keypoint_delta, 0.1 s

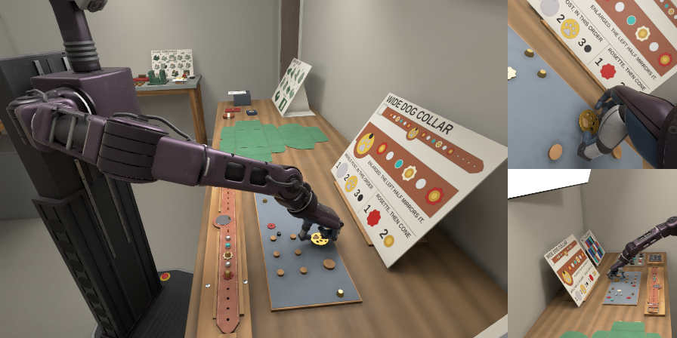R 138 442 464, 0 100 0, 99 0 17, 27, tips 13 12 91, 13 67 91, 5 36 62, -8 34 55, -18 33 50. Camera 1339, -2 48 88, 100 4 0

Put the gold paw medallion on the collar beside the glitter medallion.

R500503500495499499504499501t500500500m500500499r500500500l500500500
